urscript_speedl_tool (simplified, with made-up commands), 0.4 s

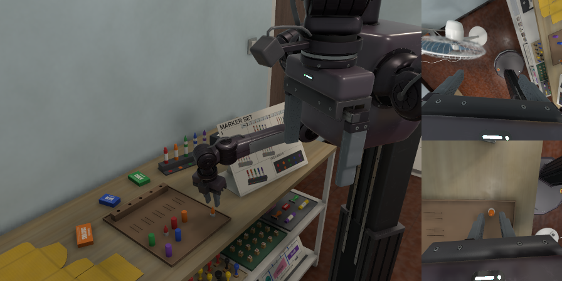R -2 774 1075, 12 98 18, 82 0 -57, 29. L 136 231 427, 0 100 0, -34 0 94, 110. Base. Camera 1647, -1 44 90, 100 1 0

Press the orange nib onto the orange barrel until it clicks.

right: speedl(in_tool([-0.011, -0.004, 0.075, -0.02, 0.00, -0.02]), a=5)
right: rq_move(189)
left: speedl(in_tool([0.000, 0.000, 0.000, 0.00, 0.00, 0.00]), a=5)
left: rq_move(0)
set_base([0.000, 0.000, 0.000])
